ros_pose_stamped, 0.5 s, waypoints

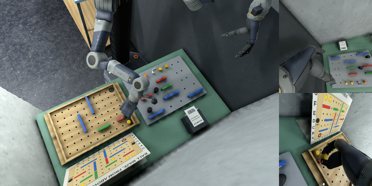R 559 -407 108, -1 1 -100, 33 -94 -1, 15, tips 15 30 124, 24 59 125, 6 62 125, -10 43 56, -22 42 51. L 648 96 464, -30 -29 -91, -93 -13 34, 96, tips 15 12 123, 21 -106 124, 4 -106 125, -13 -107 122, -28 -104 102. Base. Camera 736 -574 1035, -25 29 -92, 62 78 8
right_pose: {position: {x: 0.5589, y: -0.4070, z: 0.1080}, orientation: {x: -0.986, y: -0.169, z: 0.002, w: 0.004}}
right_gripper: {position: 0.0151}
right_thumb: {thumb_x: 0.0152, thumb_y: 0.0305, thumb_z: 0.1244}
right_index: {index_x: 0.0241, index_y: 0.0592, index_z: 0.1250}
right_middle: {middle_x: 0.0059, middle_y: 0.0620, middle_z: 0.1253}
right_ring: {ring_x: -0.0099, ring_y: 0.0425, ring_z: 0.0558}
right_little: {little_x: -0.0217, little_y: 0.0415, little_z: 0.0511}
left_pose: {position: {x: 0.6482, y: 0.0959, z: 0.4643}, orientation: {x: 0.750, y: -0.626, z: -0.020, w: 0.212}}
left_gripper: {position: 0.0960}
left_thumb: {thumb_x: 0.0151, thumb_y: 0.0120, thumb_z: 0.1231}
left_index: {index_x: 0.0211, index_y: -0.1057, index_z: 0.1242}
left_middle: {middle_x: 0.0040, middle_y: -0.1062, middle_z: 0.1253}
left_ring: {ring_x: -0.0125, ring_y: -0.1069, ring_z: 0.1215}
left_little: {little_x: -0.0281, little_y: -0.1044, little_z: 0.1022}
base: {forward: 0.0000, left: 0.0000, turn_left: 0.000}

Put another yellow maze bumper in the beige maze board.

right_pose: {position: {x: 0.5758, y: -0.4682, z: 0.0755}, orientation: {x: -0.998, y: -0.056, z: -0.001, w: 0.001}}
right_gripper: {position: 0.0006}
right_thumb: {thumb_x: 0.0164, thumb_y: 0.0419, thumb_z: 0.1213}
right_index: {index_x: 0.0230, index_y: 0.0546, index_z: 0.1239}
right_middle: {middle_x: 0.0065, middle_y: 0.0560, middle_z: 0.1234}
right_ring: {ring_x: -0.0100, ring_y: 0.0428, ring_z: 0.0555}
right_little: {little_x: -0.0213, little_y: 0.0413, little_z: 0.0516}
left_pose: {position: {x: 0.6482, y: 0.0959, z: 0.4642}, orientation: {x: 0.750, y: -0.626, z: -0.021, w: 0.213}}
base: {forward: -0.0001, left: 0.0000, turn_left: 0.000}
